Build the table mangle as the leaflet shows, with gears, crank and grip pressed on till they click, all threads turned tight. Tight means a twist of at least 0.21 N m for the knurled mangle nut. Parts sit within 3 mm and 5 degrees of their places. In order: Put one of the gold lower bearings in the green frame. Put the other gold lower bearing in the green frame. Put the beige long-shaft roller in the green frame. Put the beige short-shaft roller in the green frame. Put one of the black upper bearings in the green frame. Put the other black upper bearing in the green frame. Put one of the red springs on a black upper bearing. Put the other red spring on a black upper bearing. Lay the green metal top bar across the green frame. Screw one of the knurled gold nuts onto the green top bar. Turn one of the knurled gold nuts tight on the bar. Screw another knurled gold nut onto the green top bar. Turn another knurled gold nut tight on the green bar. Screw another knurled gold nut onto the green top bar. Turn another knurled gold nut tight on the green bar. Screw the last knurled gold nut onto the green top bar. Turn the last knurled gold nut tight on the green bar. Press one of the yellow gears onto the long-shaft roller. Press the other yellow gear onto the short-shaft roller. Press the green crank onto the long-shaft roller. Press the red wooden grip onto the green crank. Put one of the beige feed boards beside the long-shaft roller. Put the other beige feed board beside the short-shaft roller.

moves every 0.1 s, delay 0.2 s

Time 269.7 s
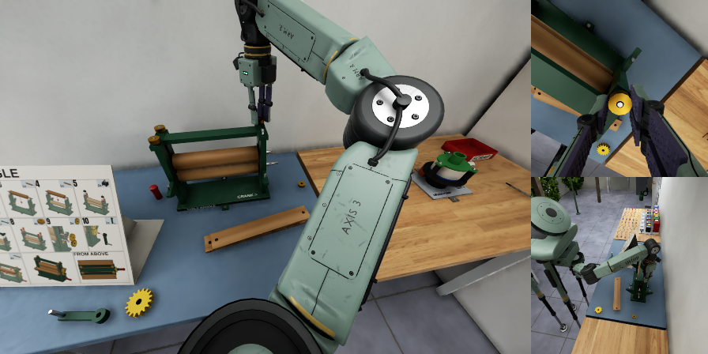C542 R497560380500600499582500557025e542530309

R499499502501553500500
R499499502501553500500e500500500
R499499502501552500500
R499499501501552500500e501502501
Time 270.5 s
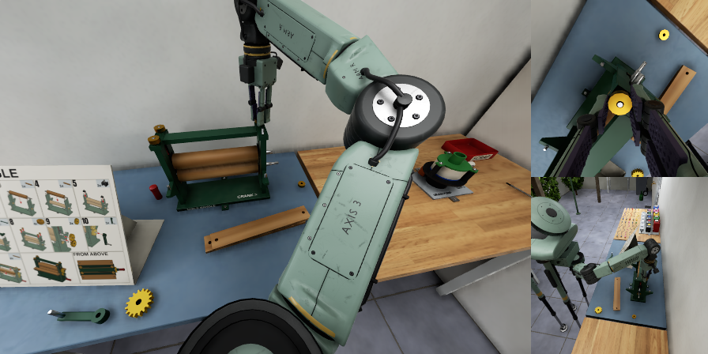C542 R497560381500600500557500418025e542531309

R499499500500552500500e500500501
R499499500500552500500
R498500500500548500500
R498500501500531500500
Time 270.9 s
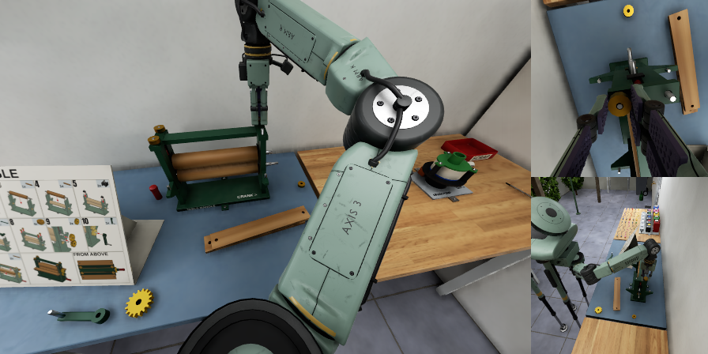C542 R497560381500600500483500401025e542531309

R498500501500512500500
R498500501
hold
R499500500500502501500
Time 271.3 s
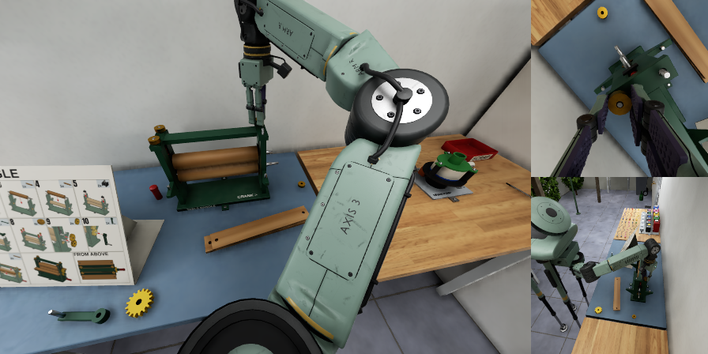C542 R497560381500600500456500410025e541529308

R499500500500514501500
R499500500500526500500e499499499
R499500500500520500500
R499500500500508500500
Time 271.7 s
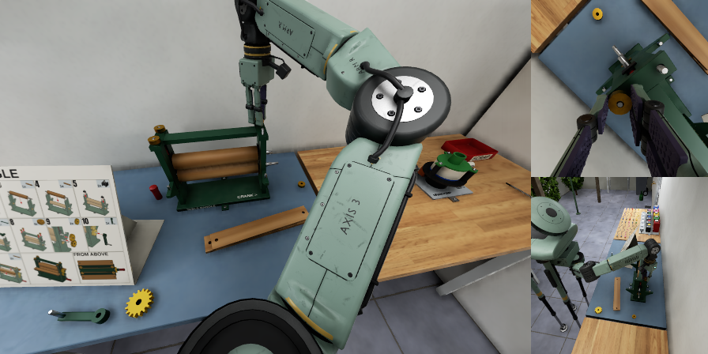C542 R497560381500600500440500420026e541528308

hold
hold
R498500500500501501517
hold
hold
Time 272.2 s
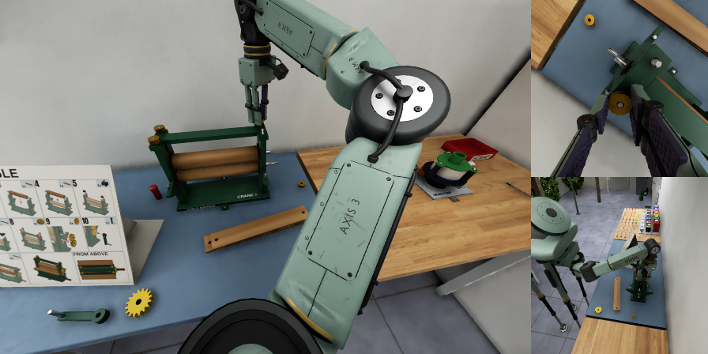C542 R497560381500600500435500424025e541528308

hold
R501500500
hold
hold
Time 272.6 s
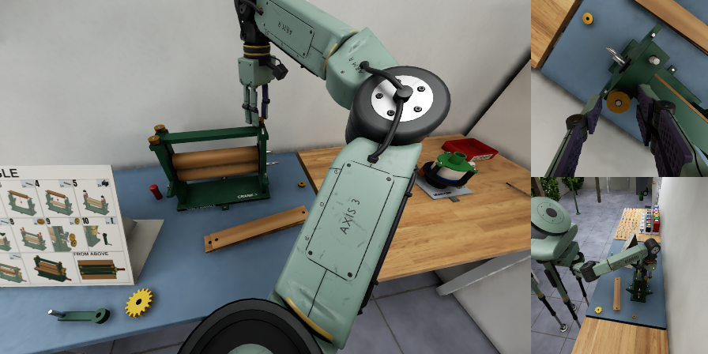C542 R497560381500600500435499424042e541528308

hold
hold
hold
R500501500
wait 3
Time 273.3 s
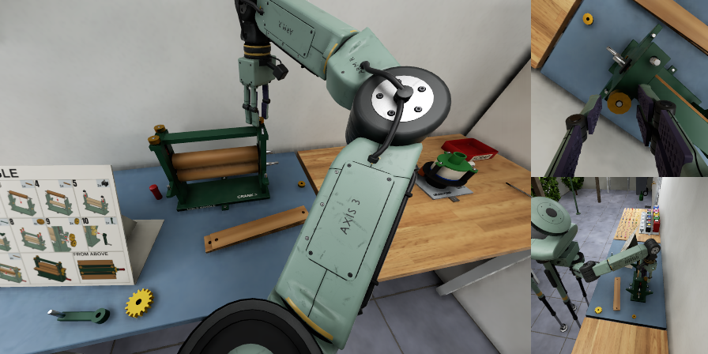C542 R497560381499600500435499424042e541528308

R500498500
R501495500
R501489499e498500502
R503485499501498500504e499501501
R511481496503495500500e505499495
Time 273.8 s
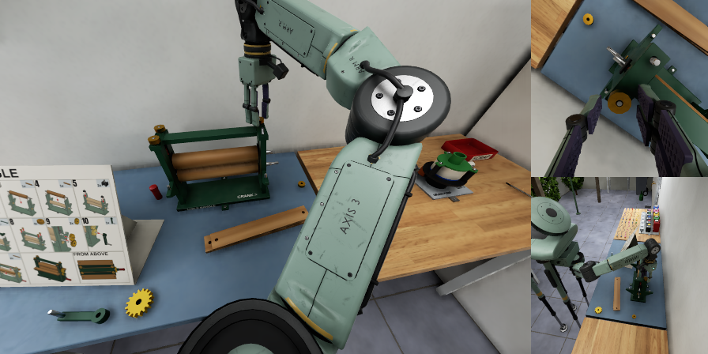C542 R497559381500600500435499424042e541528308

R521479494505491501500e514499488
R530488496506487502500
R535503500507485501500
R536522503507484500500
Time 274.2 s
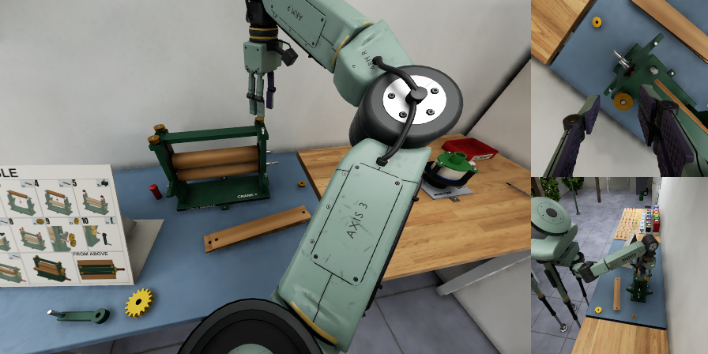C542 R504550379498600505443503418046e547528304

R533536503505483500500
R528545501504483499500
R523549497502483498500
R521551495500483497500
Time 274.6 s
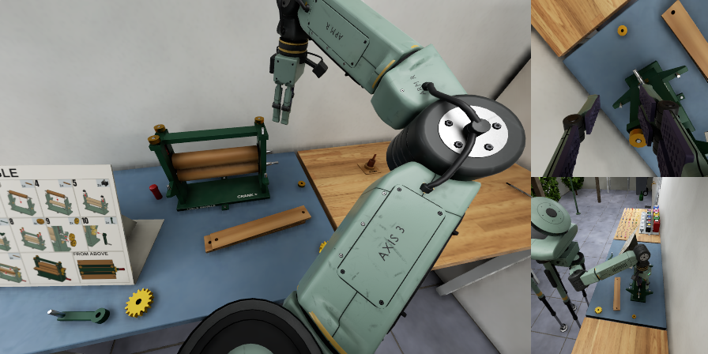C542 R519561380495599514465511407046e561538297

R520550495498484497500
R520551495496484497500e516530497
R519551496495483496500
R518549496494484496500
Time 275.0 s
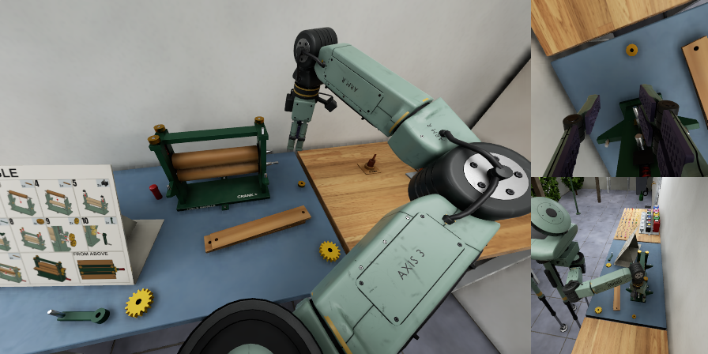C542 R528584378496599512490511401046e570550293

R515544496494486496500
R511532497495490497500
R507520498496494499500
R504508499498497499500
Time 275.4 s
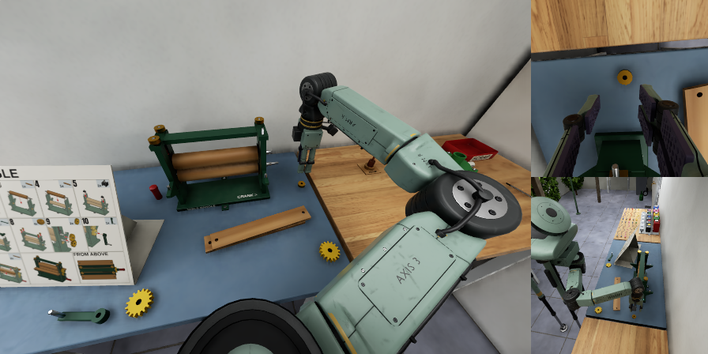C542 R535605376500600503513503401046e573560294

R501502499
hold
hold
R500507501500499501500
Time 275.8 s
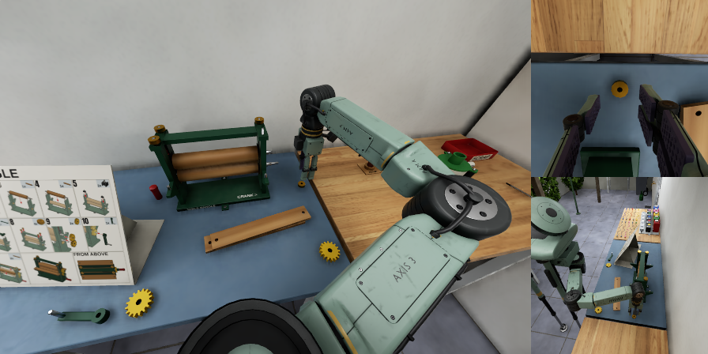C542 R537608375501600500517500402046e573560294

R499517500500498501500
R499528500
R499533500
R500526500
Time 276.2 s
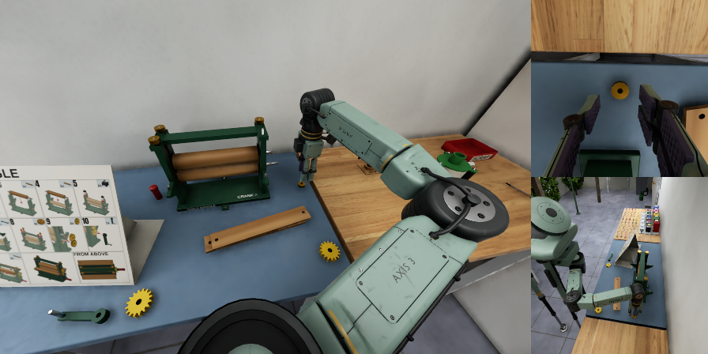C542 R536613375500600500519500402046e574564294

R500516500500500500472
R500507500500501500500
R500502500500502500500
hold
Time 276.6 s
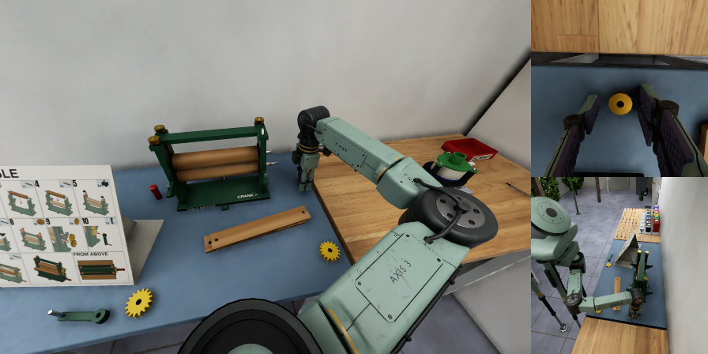C542 R536623376500600500519500402044e574568294

hold
hold
hold
hold
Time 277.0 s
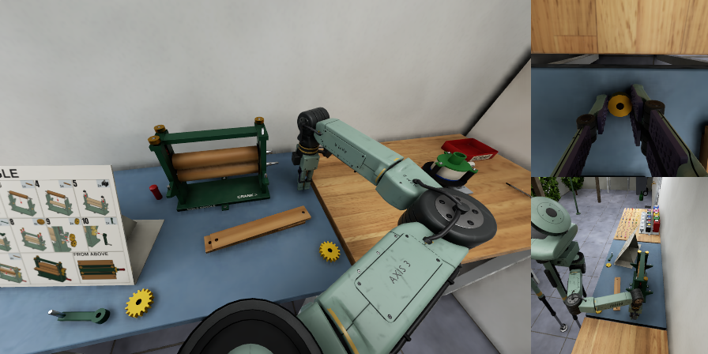C542 R536623376500600500517500402026e574568294

R500498500500500500490
R500495500
R499490499501499500500
R499485499501498500500
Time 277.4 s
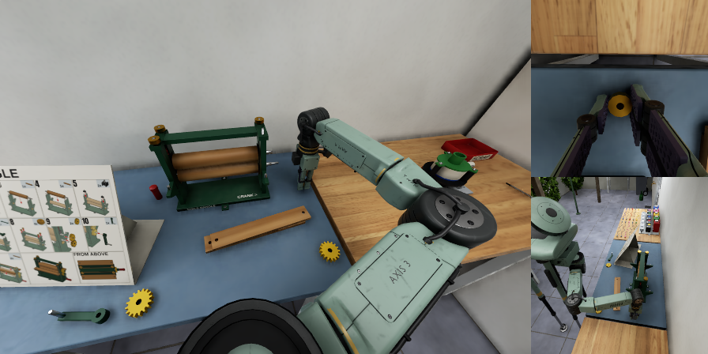C542 R536623376500600500517500402025e574567294

R498477499502495500500
R496469498503491500500e500491497
R494461497505488499500e501487493
R492456497506485499500
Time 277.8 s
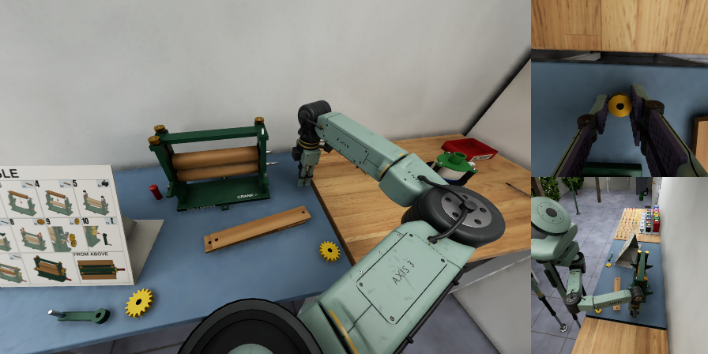C542 R536615375500600503523502403025e575564292

R491454497506483498500
R491453496505482498500
R491452495504482498500
R491450496503482497500
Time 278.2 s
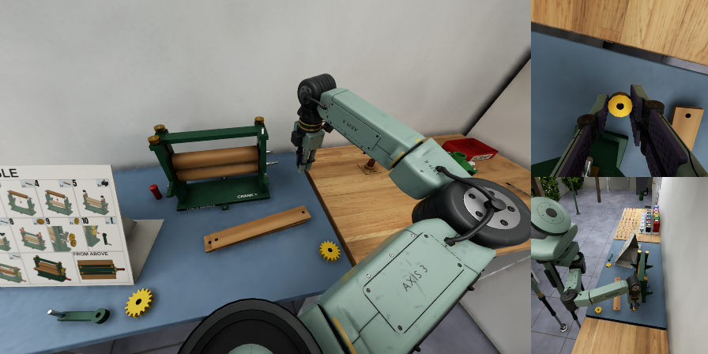C542 R532595374501599512545510411025e574555290

R490452496501482497500
R488453496500482497500
R485455495499482497500
R481455494498482498500
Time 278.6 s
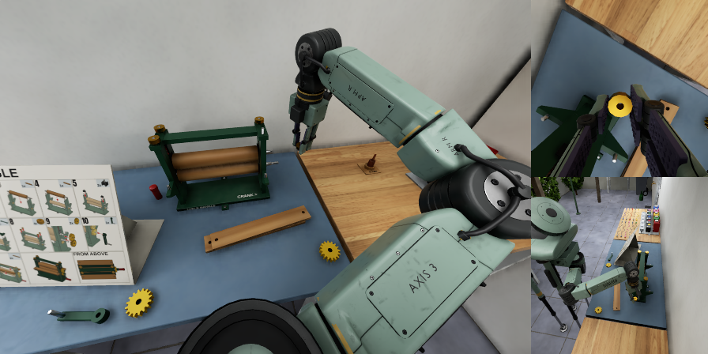C542 R528573372501599515569511428025e569545291

R476460492497483498500
R473467489496483498500
R468478487494482498500
R466491487494483499500
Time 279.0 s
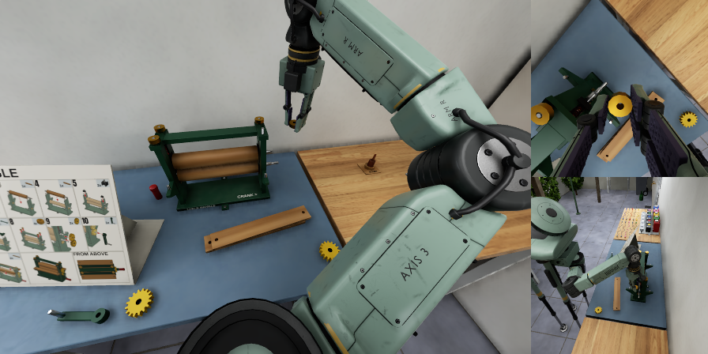C542 R518554368501599512586506449025e561536295

R466502489494485500500
R471508491494488500500
R480509494496491500500
R487507496498494501500
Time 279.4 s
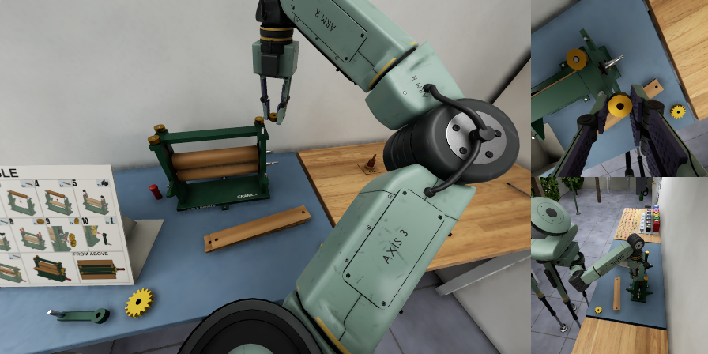C542 R504552363500600503596501471025e554534302

R494503498
hold
hold
R501501504
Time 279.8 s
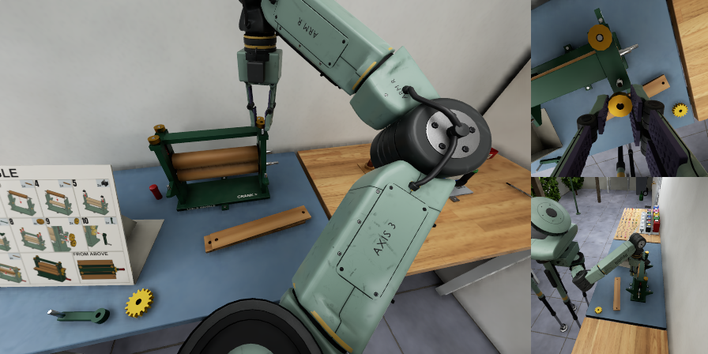C542 R499554362499600500598501478025e554535303

R502502507
R502503509499500499500
R502503510
R501504507
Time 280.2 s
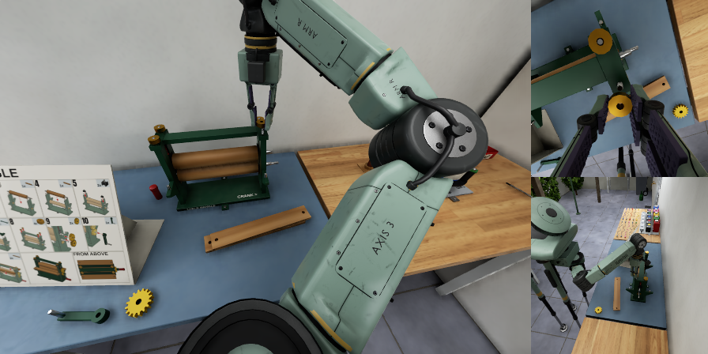C542 R500554364499600500598501478025e553536304

R500505503
R500505500
R500505500
R501504500
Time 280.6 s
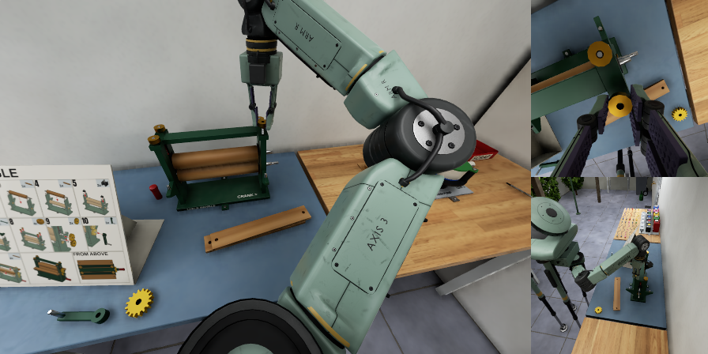C542 R500556366500600500598500478025e552537305

R501503500
R500502500
hold
hold
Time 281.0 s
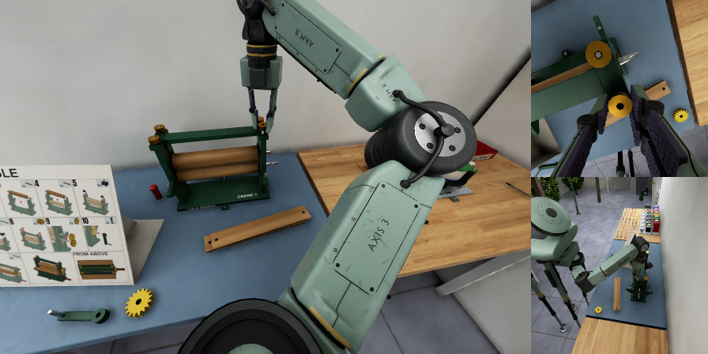C542 R500558366500600500598500478025e553537305

hold
R500500500500478500500e500503502
R500500500500456500500e500503502
R500500500500450500500e500501501
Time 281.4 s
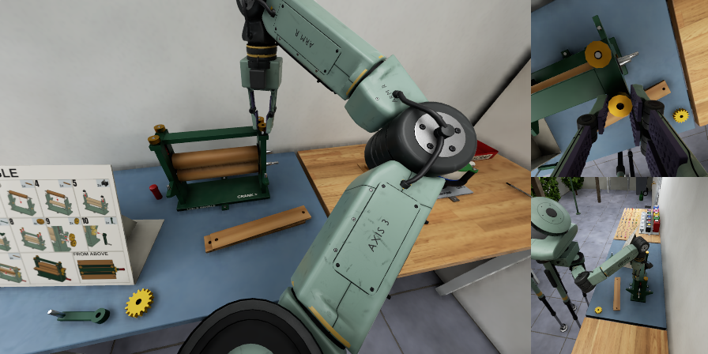C542 R500558366500600500600500492025e553538306

R500500500500448500500e500500500
R500500500500449500500e500500500
R501500501500448500500e500500500
R501500501500448500500e500500500
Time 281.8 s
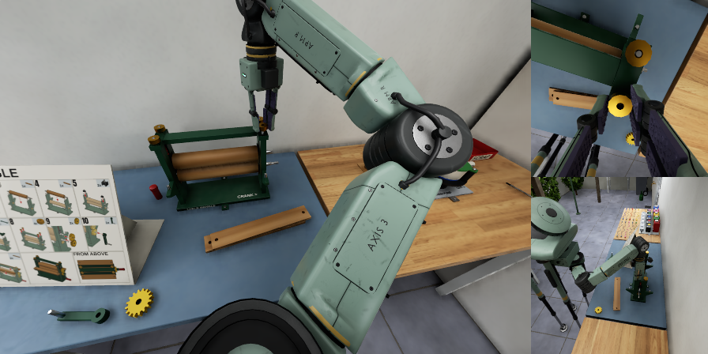C542 R500558366500600500577500564025e553538306

R501500501500448500500e500500500
R501500501500449500500e500500500
R500500501500453500500e501500499
R501503501500470500500
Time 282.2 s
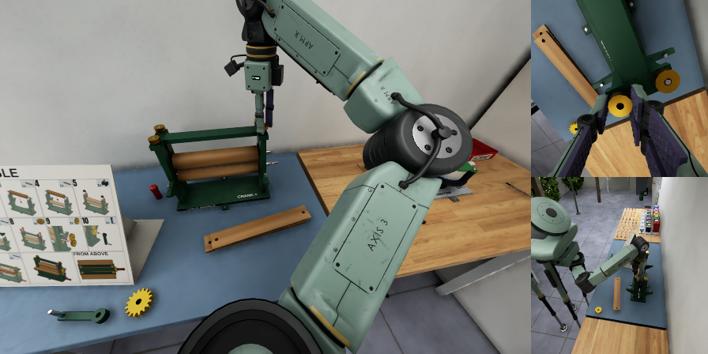C542 R500558366500600499509501600025e553538306

R501505501500492500500
R501504502500519500500
R501502502501541500500
R501502502501549500500
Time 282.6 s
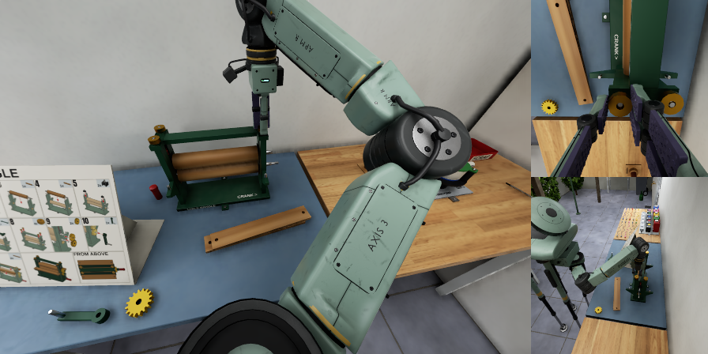C542 R500560366500600499495501600025e553538306

R501502502501552500500
R501502502501551500500
R501502502500551499500e498491494
R501502502500551499500e499494496
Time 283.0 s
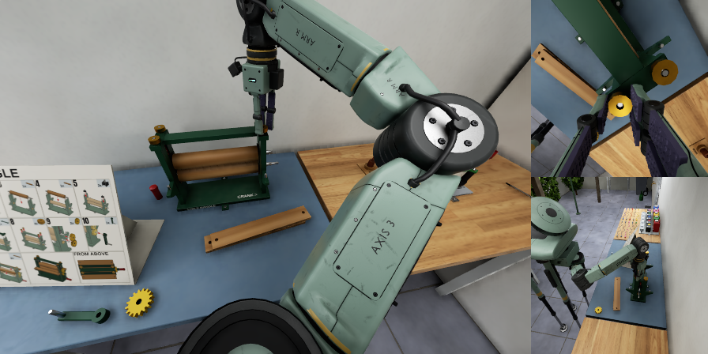C542 R500560366500600500563501577025e553532301

R502502502501553499500e501500499
R502502501501552499500e501501499
R502501501500551500500e501501500
R502501501500552499500e500499499
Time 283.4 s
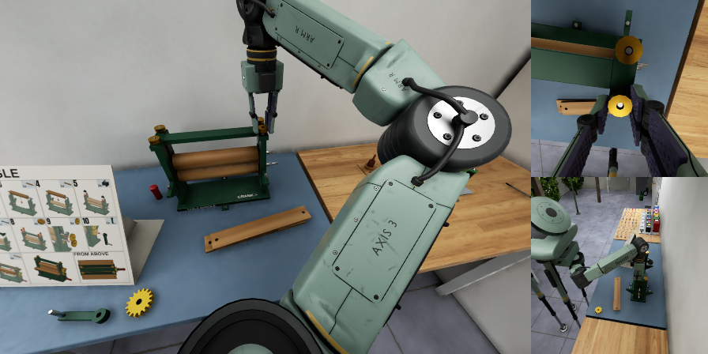C542 R500559366500600500599500513025e553531301

R501501501500551499500e500500500
R501501501500552499500e500498498
R501501501500551499500e500499499
R501501501500551499500e501503501
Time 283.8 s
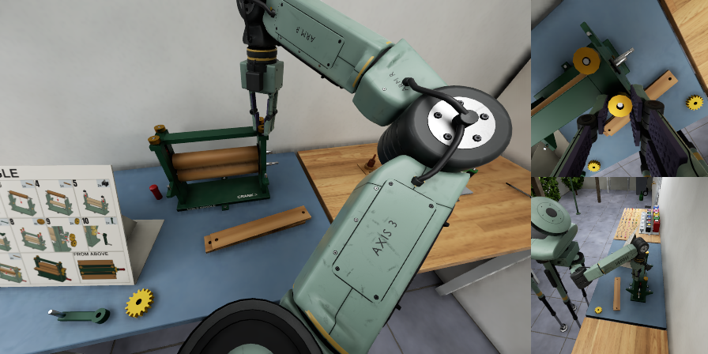C542 R500560366500600500580500440025e553531300

R501501501500551499500e500501500
R501501501500550500500e500500500
R501501501500552500500e500499499
R501501501500551499500
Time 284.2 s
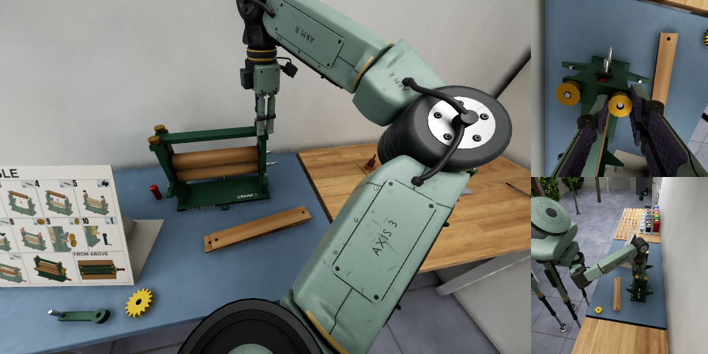C542 R500560366500600500517500401025e553531301

R501501501500547500500
R501501501500530500500
hold
hold
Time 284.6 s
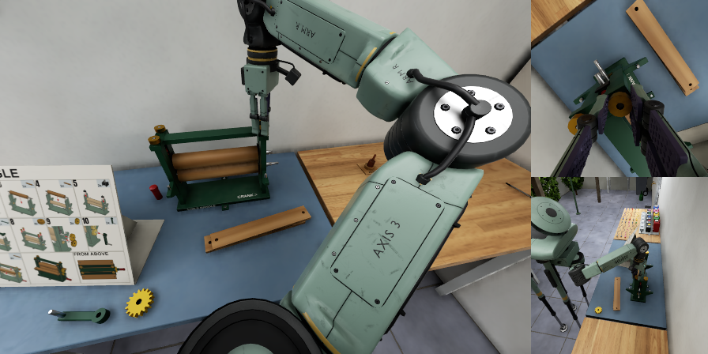C542 R500560366500600500456500410025e552527298

R500501501
R500501501500500500511
R500501501500501500500
R500501501500498500500e501504503
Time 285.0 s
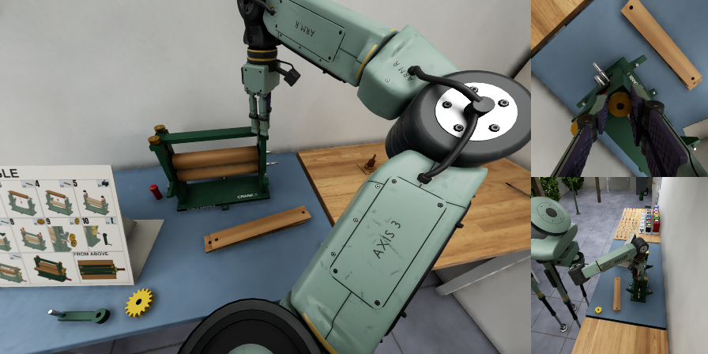C542 R500560366500600500454500411026e552527298

R500500500500479500500e503510507
R500500500500458500500
R500500500500449500500
R500500500500448499500
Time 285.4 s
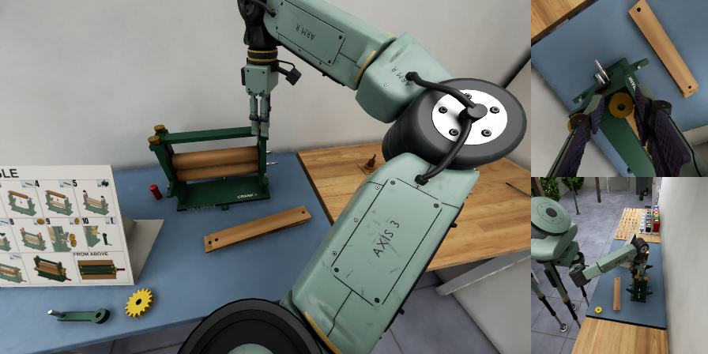C542 R500560366500600500485500401036e553531300

R500500500500448500500
R499500500500448500500
R500500500500447500500
R500500499500446500500e500510507
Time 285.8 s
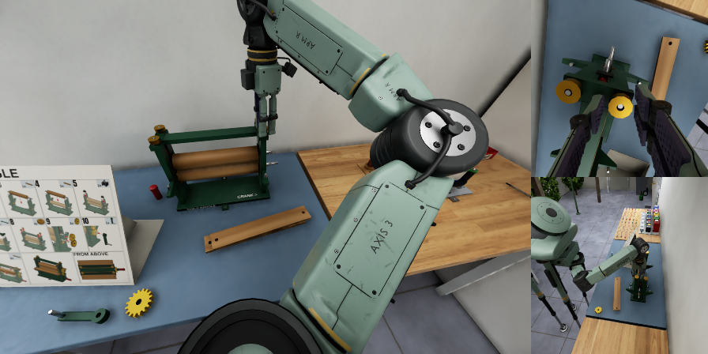C542 R500560366500600500560500420036e554537305

R500501500500447500500e500503502
R500500500500447500500e500500500
R500500500500447500500e500500500
R500500500500446500500e500500500
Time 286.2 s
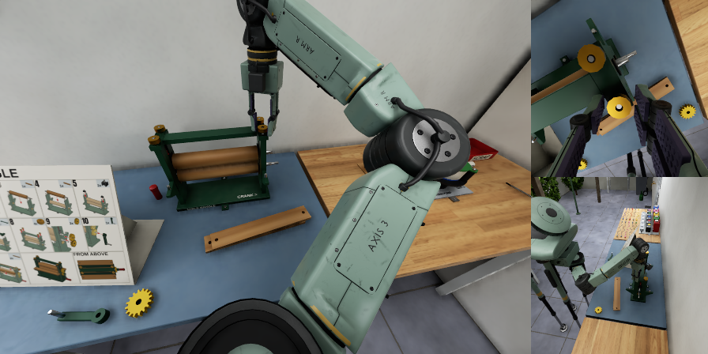C542 R500560366500600500599500488036e554540306

R500500500500447500500e500500500
R500500500500447500500e500499500
R500500500500447500500e500500500
R500500500500447500500e500500500
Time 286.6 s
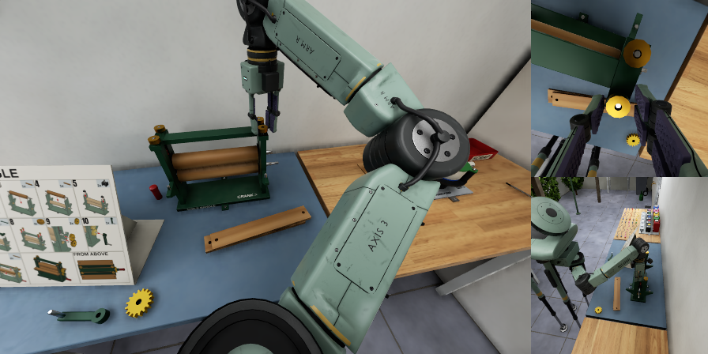C542 R500560366500600500577500564036e554540306

R500500500500447500500e500500500
R500500500500447500500e500500500
R500500500500448500500e500500500
R500500500500448500500e500500500
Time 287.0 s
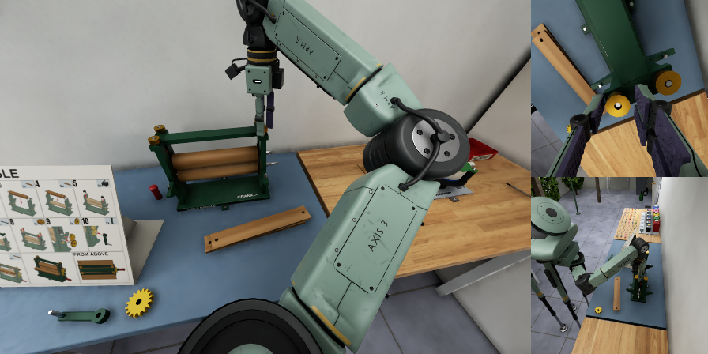C542 R500560366500600500506500600036e554540306

R500500500500446500500e500500500
R500500500500446500500e500500500
R500500500500448500500e500499499
R500500500500448500500e500499499
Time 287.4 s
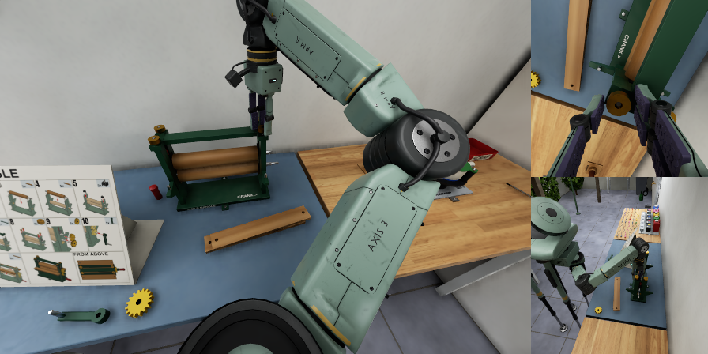C542 R500560366500600500432500574036e554540306

R500500500500447500500e500500500
R500500500500447500500e500500500
R500500500500447500500e499500501
R500500500500451499482e499500501
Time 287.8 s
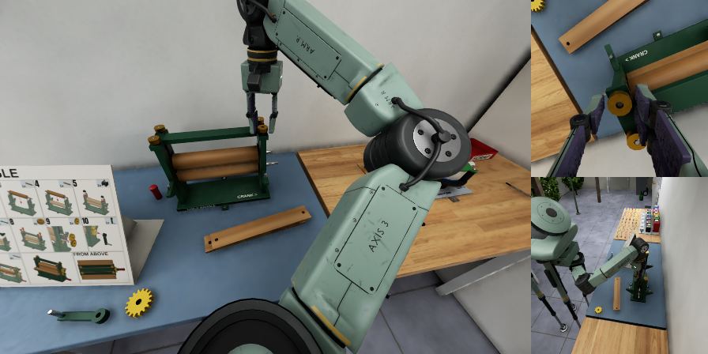C542 R500560366500600500400500502036e554540306

R500500500500468499500
R500500500500491500500
R500500500500519500500e500492494
R501500500500543500500
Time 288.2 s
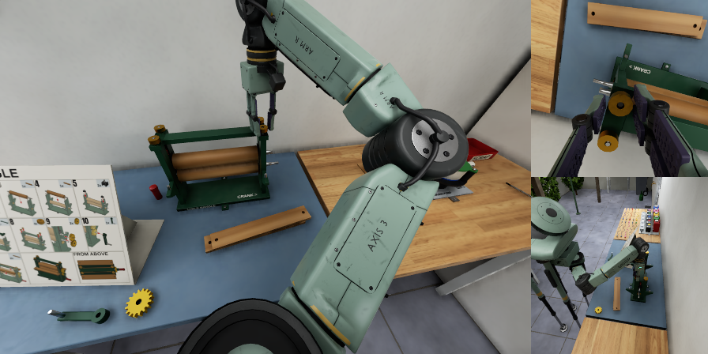C542 R500560366500600500410500457027e554540307

R501500500500552500500
R500500500500554500500
R500500500500554500490
R500500501500554500500e498490493
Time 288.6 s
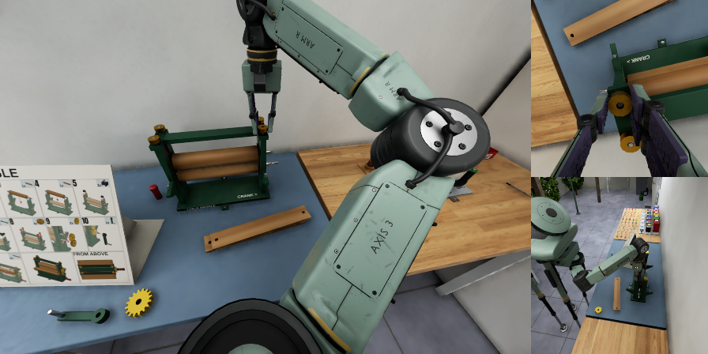C542 R500560366500600500404500527025e553534302

R500500501500554500500e499495497
R500500501500553500500e500499500
R500500501501553499500e499498499
R500500501501554499500e499499500
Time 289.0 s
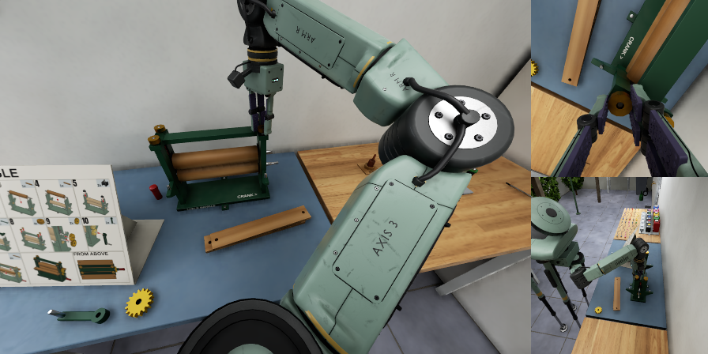C542 R500560366500600499453500588025e553531300

R500499502500554500500e500502502
R500499502500553500500e500500501
R500499502501554500500e500501501
R500499502501554500500e500501500
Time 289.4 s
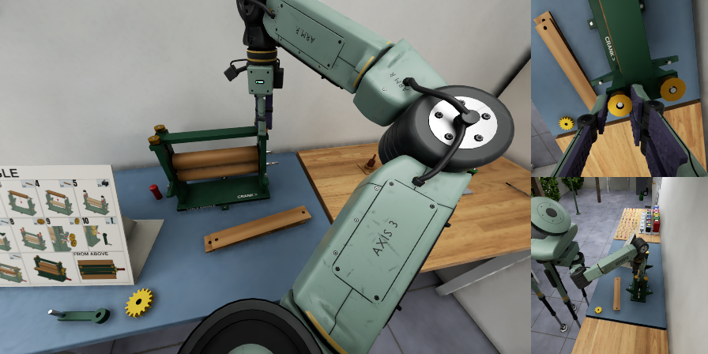C542 R500560366500600499532501595025e553531300

R500499502501554500500e500501501
R501499502501553500500e499497499
R501499503501554500500e499498499
R501499502501555499500e500501501
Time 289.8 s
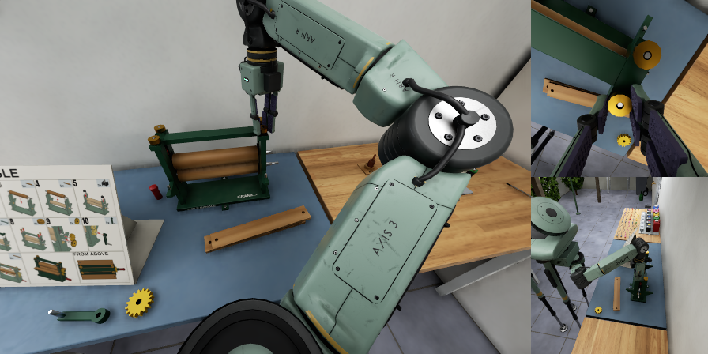C542 R500560366500600499591501542025e553531300

R501499502501555499500e499500501
R501499502501554499500e500501501
R502499502501554499500e500500500
R502499502501553499500e500500501
